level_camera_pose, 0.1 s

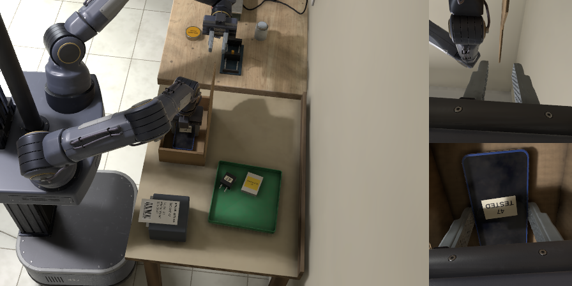R -26 1507 1015, 0 100 0, 99 0 -11, 68. L 69 1273 1176, -10 0 -99, 99 0 -10, 30. Base. Camera 1530, 4 84 54, 100 -5 0
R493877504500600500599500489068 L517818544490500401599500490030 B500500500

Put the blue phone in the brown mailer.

R493878504500600500599501490079
